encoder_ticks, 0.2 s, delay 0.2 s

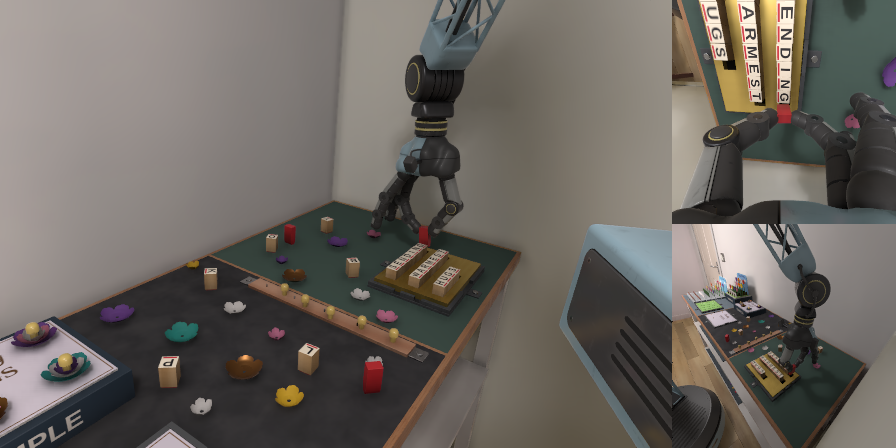R joints -26 52 -6 90 3 43 -40, 732 253 76, -5 -8 -100, 50 86 -9, 13, tips 0 -19 175, 30 94 176, 0 17 177, -30 95 176. Torso joints 587. Base. Camera -102 374 394, 93 6 -37, 9 -99 6
1751,2634,1977,3073,2078,2535,1591,13,0,-19,175,30,94,176,0,17,177,-30,95,176,587,0,0,2048

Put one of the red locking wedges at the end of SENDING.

1760,2646,1986,3071,2083,2520,1586,0,0,-2,168,30,94,176,0,-9,165,-30,95,176,587,0,0,2048
